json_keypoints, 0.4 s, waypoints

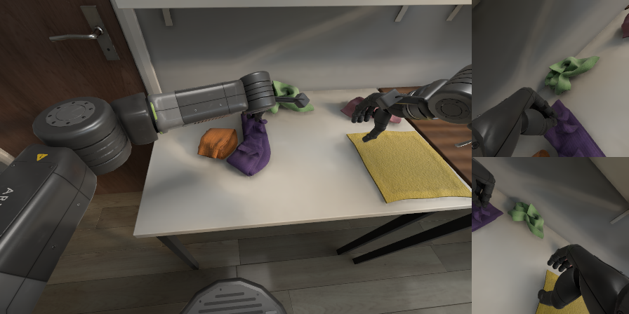R 511 -387 113, 8 0 -100, 99 -7 8, 52, tips 15 13 124, 21 80 125, 4 80 125, -13 81 122, -28 83 109. L 632 -125 62, 17 -3 -99, -97 20 -17, 0, tips 15 -43 125, 22 -54 127, 3 -50 126, -13 -47 121, -28 -49 109. Base. Head -5 42. Camera 164 -10 466, 61 -6 -79, -9 -100 1
{"right": {"points": [500.6, -386.6, 232.2, 474.9, -384.4, 109.6, 546.3, -389.3, 115.6], "thumb": [15.0, 13.2, 124.2], "index": [20.9, 79.8, 125.5], "middle": [4.2, 80.3, 124.9], "ring": [-12.5, 80.7, 121.7], "little": [-27.7, 83.0, 109.0]}, "left": {"points": [612.4, -122.0, 180.5, 622.6, -123.3, 60.6, 641.9, -127.2, 63.9], "thumb": [14.8, -43.0, 124.5], "index": [22.1, -53.6, 126.6], "middle": [3.2, -50.3, 125.5], "ring": [-12.8, -47.0, 121.2], "little": [-28.0, -48.7, 109.5]}, "base": [0.0, 0.0, 0.000], "head": [-0.087, 0.732]}

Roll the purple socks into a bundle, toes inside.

{"right": {"points": [500.7, -386.7, 231.9, 474.9, -384.6, 109.4, 546.4, -389.4, 115.3], "thumb": [15.0, 12.7, 124.4], "index": [20.9, 80.7, 124.9], "middle": [4.2, 81.0, 125.1], "ring": [-12.5, 80.4, 121.5], "little": [-27.6, 83.1, 109.0]}, "left": {"points": [558.5, -108.6, 198.7, 585.9, -115.5, 81.7, 604.2, -120.5, 87.9], "thumb": [19.0, -73.3, 108.7], "index": [19.5, -32.3, 117.3], "middle": [4.5, -42.1, 121.2], "ring": [-12.7, -46.8, 121.1], "little": [-27.9, -48.6, 109.5]}, "base": [0.0, 0.1, 0.000]}
